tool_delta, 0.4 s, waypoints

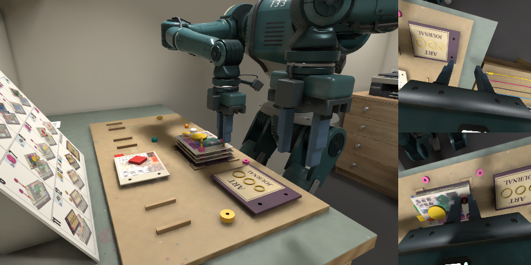R 65 219 606, -1 100 0, 45 1 -89, 16. L 156 154 358, 0 100 0, 44 0 -90, 48. Base. Camera 1097, 0 32 95, 100 1 0

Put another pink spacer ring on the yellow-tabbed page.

R500500516500500500495 B500500500
